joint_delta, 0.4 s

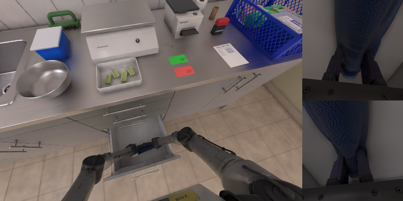R joints 32 3 -123 45 -132 34 -6, 264 -71 211, 0 0 -100, 100 0 0, 19. L joints 30 12 -115 51 42 -35 -10, 262 121 212, 0 0 -100, -100 0 0, 37. Torso joints 137. Base. Head -15 64. Camera 220 -16 1265, 42 -11 -90, -26 -97 0

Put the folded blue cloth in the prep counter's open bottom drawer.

R504504500511495504507537 L502503501508497496503521 B500500500
